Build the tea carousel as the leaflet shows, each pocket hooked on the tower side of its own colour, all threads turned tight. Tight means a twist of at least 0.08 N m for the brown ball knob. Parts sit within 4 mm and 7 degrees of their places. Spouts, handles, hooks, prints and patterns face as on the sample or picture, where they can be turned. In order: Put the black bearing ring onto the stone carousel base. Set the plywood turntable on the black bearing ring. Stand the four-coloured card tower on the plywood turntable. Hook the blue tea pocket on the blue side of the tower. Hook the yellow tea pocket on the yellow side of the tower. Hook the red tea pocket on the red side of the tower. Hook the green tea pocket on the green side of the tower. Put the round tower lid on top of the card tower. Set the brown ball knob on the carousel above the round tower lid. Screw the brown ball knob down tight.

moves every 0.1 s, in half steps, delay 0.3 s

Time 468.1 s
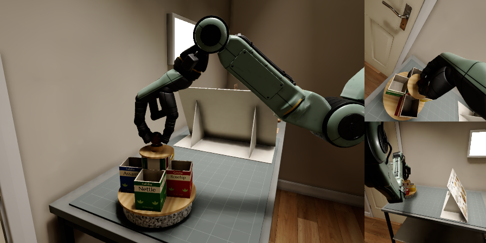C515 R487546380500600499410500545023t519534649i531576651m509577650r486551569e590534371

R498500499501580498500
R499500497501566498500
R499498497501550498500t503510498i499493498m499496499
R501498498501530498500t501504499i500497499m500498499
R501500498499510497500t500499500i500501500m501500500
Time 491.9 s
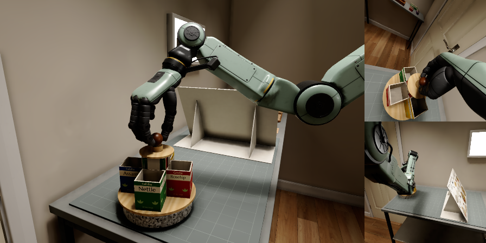C515 R487547380500600500417500444023t519535648i531578650m508576650r486549577e584528385

R501500496503580499500
R499500497501580498500r500501497
R498500496501580498500
R498500496503582499500t503510498r500501497
R498500496503584499500
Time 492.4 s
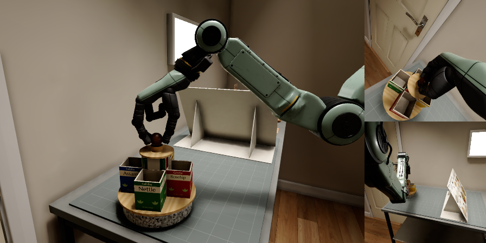C515 R487547380500600499402500517022t519535649i530578650m508576649r486549572e591535374

R498500496503584499500
R497500498503582499500r500501499
R497500498501572498500
R497500498501556498500
R497500498501536498500t501505499i500497499m500498499
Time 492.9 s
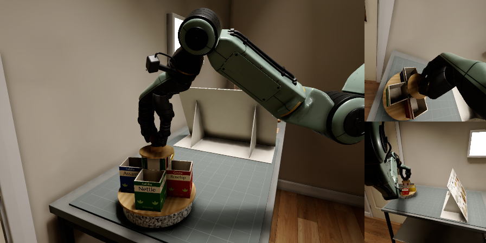C515 R487547380500600499443500582022t519535649i530577650m508576649r486551568e584529364

R498500499500516500500t501500500i500499500m500499500r500499500
R498500499500504500500t500499500i500501500m500501500
hold
Rt501499500i500502500m500501500
Rm500501500
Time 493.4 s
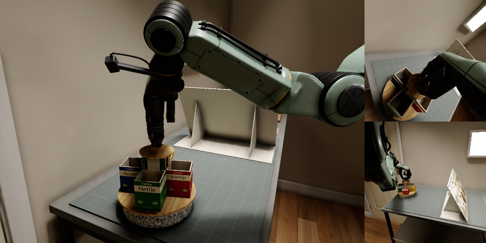C515 R487547380500600500485500599023t519534649i531578650m508576649r486551568e576519360

Rt501495500i500505500m500505500r500500501
Rt500494500i500506500m500508500r500499506
Rt500495500
Rt500498500i500502500m500503500r500499507
R500500500500492500500r500499506
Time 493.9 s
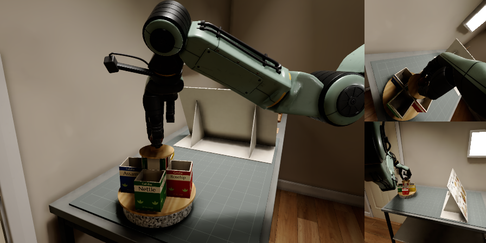C515 R487547379500600500485500599029t519532649i531580650m508579650r486550568e576519359

R500500500500476500500r500499505
R502500501500456500500
R502498501500436500500r500500502
R502500501500424500500
R502500501499418502500
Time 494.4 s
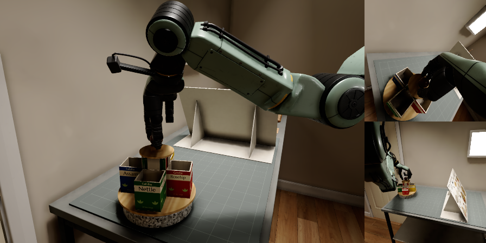C515 R487547379500600500476500597039t519527649i531585650m508585650r487548578e578521360

R502500501499416502500
R501500503500418500500
R501500503500420500500
R502500501497420501500
R501500503497422501500
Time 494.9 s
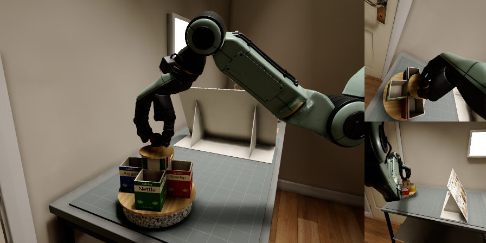C515 R487547379500600500418500557039t519527649i531585650m508585650r486548580e589533367

R501498503497422501500
R499500502498420499500
R499500502498420499500
R499500502497420501500t500504500i500496500m500498501
R501500503498418499500t500506500i500493500m500496501
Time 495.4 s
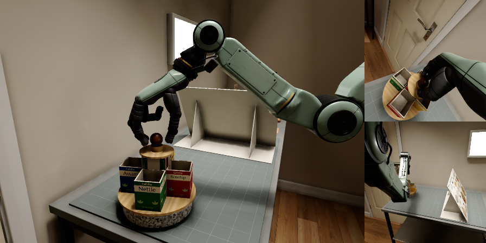C515 R487547380500600501401500484039t519527649i531585650m508585650r486548580e590533379

R501498503497422498500t500506500m500495500
R499498502497438498500t500506500i500493500m500494500
R500498500498458499500t500505500i500493500m500494500
R500498500500478500500t500500499i500498500m500494500
R502498501500496500500t500500499i500499499m500494499
